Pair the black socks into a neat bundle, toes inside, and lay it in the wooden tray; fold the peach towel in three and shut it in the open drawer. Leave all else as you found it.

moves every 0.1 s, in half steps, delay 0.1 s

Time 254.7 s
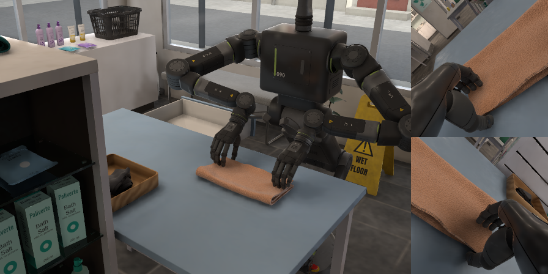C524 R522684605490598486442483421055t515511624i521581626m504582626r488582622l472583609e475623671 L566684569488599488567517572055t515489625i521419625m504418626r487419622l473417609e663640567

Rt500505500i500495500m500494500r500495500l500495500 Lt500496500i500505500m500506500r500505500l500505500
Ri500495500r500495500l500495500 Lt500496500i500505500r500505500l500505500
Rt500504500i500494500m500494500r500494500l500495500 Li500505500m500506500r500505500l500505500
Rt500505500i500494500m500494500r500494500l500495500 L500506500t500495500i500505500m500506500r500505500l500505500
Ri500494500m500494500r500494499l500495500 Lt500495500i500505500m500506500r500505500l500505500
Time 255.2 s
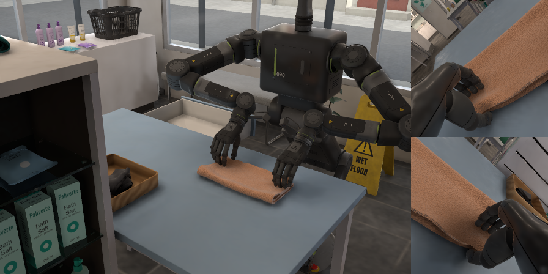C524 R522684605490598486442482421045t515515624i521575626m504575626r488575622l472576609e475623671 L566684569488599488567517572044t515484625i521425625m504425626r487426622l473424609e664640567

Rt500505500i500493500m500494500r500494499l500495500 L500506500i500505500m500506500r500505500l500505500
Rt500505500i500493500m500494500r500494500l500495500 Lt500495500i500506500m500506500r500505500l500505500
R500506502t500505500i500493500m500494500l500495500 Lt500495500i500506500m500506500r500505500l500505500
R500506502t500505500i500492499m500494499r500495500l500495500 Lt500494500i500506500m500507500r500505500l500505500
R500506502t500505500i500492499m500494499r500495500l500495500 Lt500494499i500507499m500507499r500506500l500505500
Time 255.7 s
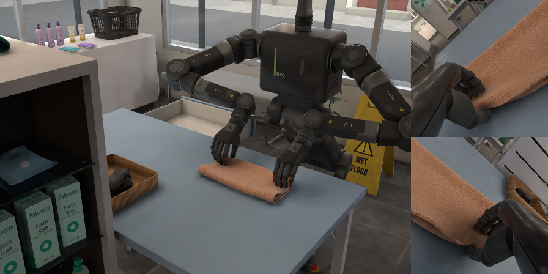C524 R522684604489598485442482421030t515522624i521566626m504567626r488565622l472567609e475624671 L565684568488598487567518572032t515479625i521432626m504432626r487434622l473433609e664640567

Rt500506500i500492499m500494500r500495500l501495500 Lt500493499i500507499m500507499r500506500l500505500
Rt500506500r500495500l501495500 Li500507500m500501499r500506500l500505500
R500508504t500506500i500493500m500495500r500495500l500495500 Lt500495500r500506500l500505500
Rt500507500i500493500m500494500r500495500l500495500 Lt500494500i500507499r500506500l500505500
R502508504t500507500i500492499r500495500l500495500 L502508502t500494500i500503499r500507499l500505500
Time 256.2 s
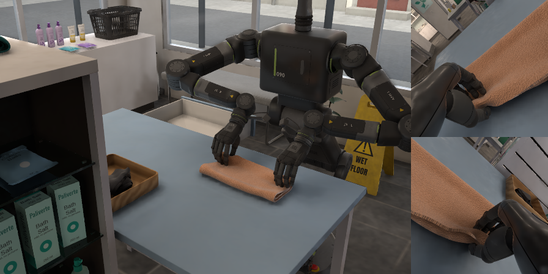C524 R521684604489598485442481421018t515527625i521560627m504561626r488558622l472559609e475624671 L565684568487598487567518572024t515475625i521437627m503435625r487442622l472441609e664640567

Rt500509499i500497498m500500499r500494500l500495500 Lt500492500r500507499l500505500
R502508504t500508498i500492498m500497499r500494499l500494500 Lt500494499i499507499m501501500r500499499l500499500
Rt501514496i499489497m501495499r500495499 L500506502t501487496i499511497m501503499r501498499
Rt502520494i499485496m501493499 L500506500t501481494i499515496m501506499r501499499l500498500
Rt502522493i499485495m500493498 Lt501480494i499515495
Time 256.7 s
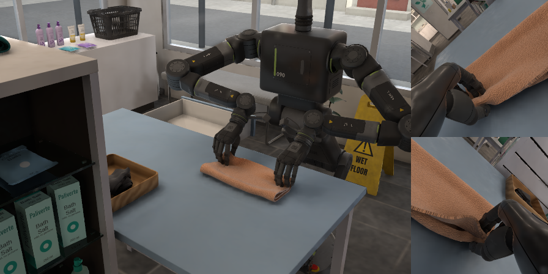C524 R521684604489598485442481421014t515530625i522558627m504559626r488552622l472552609e475624671 L565684568487598487567518572020t516471625i521438627m504435625r487445622l472444609e664640567

Ri499485495r500497500 Lt501483495m500506498
Rt502521493l500499500
Rr500497499
Rt502522493i498487495m501494498r500497499l500499500
hold
R500506504i498486495l500499500 L502506500
R496496500r501497499 L500494498
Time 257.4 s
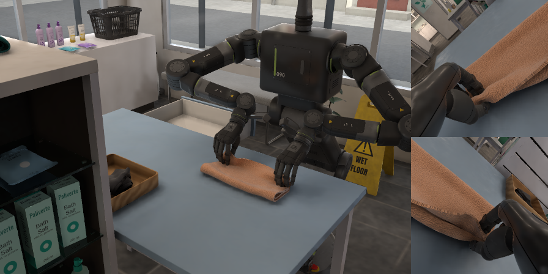C524 R522684604489598485442481421008t515532625i521554627m504556625r487550623l472550609e475624671 L565684568487598487567518572014t517466624i521439626m504435625r488444622l472443609e664640567

R492478495 L497478494502498496500
R487450487504500496500t502522493m500495498 L489450487
R482426480504500496500i499487495e486446501 L482426482502498496500r500502500
R474412475504500496500m500495498e484432502 L474412477502498496500
R465410472504500496500 L465408474502498496500
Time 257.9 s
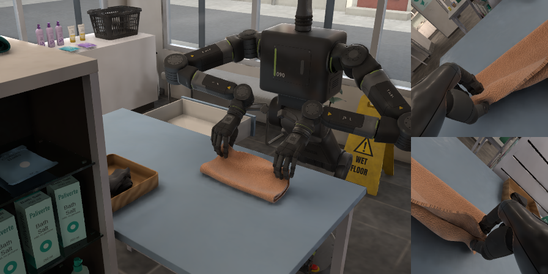C524 R519673601491599488441484420006t515533625i521553626m504555625r487549622l472549609e473618671 L563673565490599489566515573012t517466624i521440626m504437625r488444622l472443609e661638565

R449420470504500496500t502522493 L449418472502498496500i500513496m500505499
R435430469504498496500 L433430471502498496500
R421440468i498486495 L421440468502500496500t500485495l500501500e410478478
R415446465502500498500m500494498 L415446467502500498500i499513496m500505498r500502500e409476482
R417450467 L417450469502500498500t500484495e415476489
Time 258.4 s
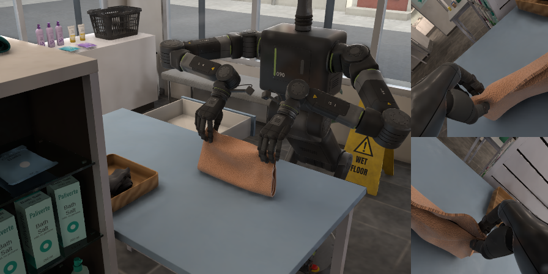C524 R504655593493599491442489419006t515533625i521553626m504555625r487549622l472549609e469604676 L548655557493599491566511574012t517466624i522441626m504437625r487445622l472444609e643632558

R427454470502500498500t502523492 L426456474l500501500e422478494
R446464480 L444464478i499513495m500505498r500502499
R465478488i499486494m501494497 L465478486500500500500
R485488494 L485486494t500483494r500502499
R496494498 L496494500m501505498
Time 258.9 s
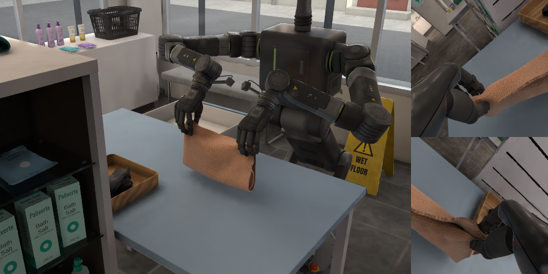C524 R489647586495600493442491419006t515533625i521553626m504554626r488549622l472549609e468599680 L532647551494600493566509574012t517466624i522442626m504438625r487446622l472445609e625627556

hold
L502498500
hold
hold
hold
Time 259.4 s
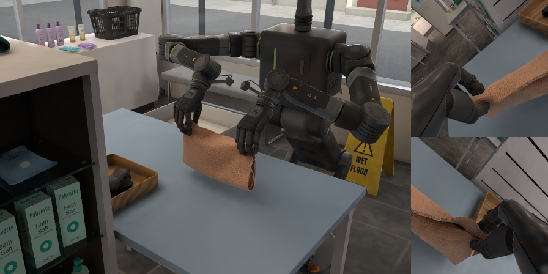C524 R489647586494600493442491419006t515533625i521553626m504554626r488549622l472549609e468599680 L532647551494600493566509574012t517466624i522442626m504438625r487446622l472445609e625626556

R504498502
hold
hold
hold
hold
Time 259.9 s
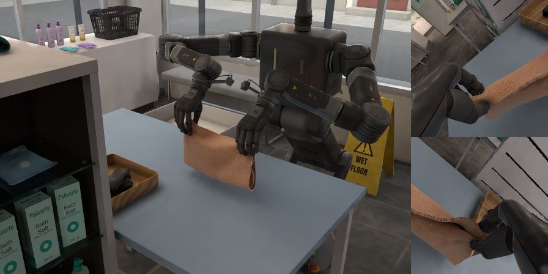C524 R489647586494600493442491419006t515533625i521553626m504554626r488549622l472549609e468599680 L532647551494600493566510574012t517466624i522442626m504438625r487446622l472445609e625627556

hold
hold
hold
B498500500
B491498500
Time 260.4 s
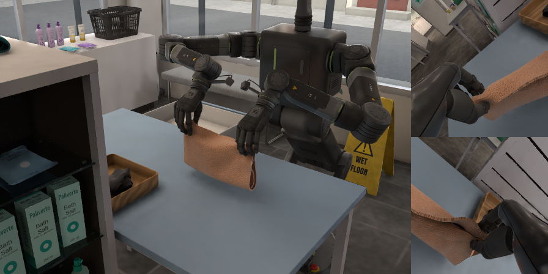C524 R489647586494600493442491419006t515533625i521553626m504554626r488549622l472549609e468599680 L532647551494600493566509574012t517466624i522442626m504438625r487446622l472445609e625627556

B482497500
B473495500
L505492509 B465494499
B456492499
B449491499
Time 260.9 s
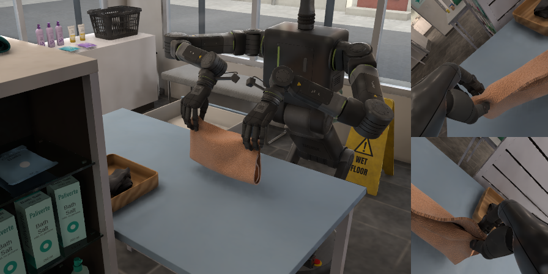C524 R495647598494600493441491419006t515533625i521553626m504554626r488549622l472549609e473599690 L538647562494600493566510574012t517466624i522442626m504438625r487446622l472445609e630626565

B443490500
B438489500
B434488500
R502498502 B432488499
B429487499
